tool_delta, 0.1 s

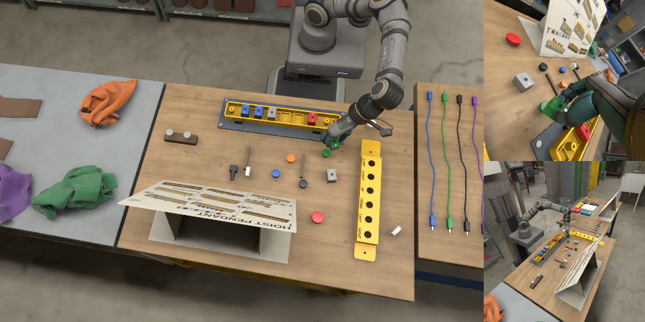R 214 954 451, -1 100 -1, -97 -1 -23, 20, tips 13 23 104, 20 55 105, 6 56 105. Base. Camera 1035, -6 92 38, 100 7 0

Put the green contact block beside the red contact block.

R461521473497504514485t503523492i498488496m499489496 B500500500
